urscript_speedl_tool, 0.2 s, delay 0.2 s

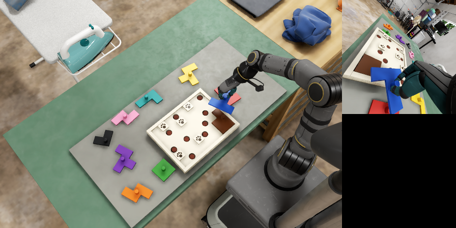R 179 1216 709, 0 100 1, -97 0 -24, 4, tips 13 27 104, 13 50 105, 5 38 53. Base. Camera 1323, -3 89 46, 100 3 0

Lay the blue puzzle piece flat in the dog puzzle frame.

speedl(in_tool([0.062, 0.127, -0.022, 0.00, -0.01, -1.33]), a=5)
rq_move(255)
set_thumb([0.000, 0.000, 0.000])
set_index([0.000, 0.000, 0.000])
set_middle([0.000, 0.000, 0.000])
set_base([0.000, 0.000, 0.00])
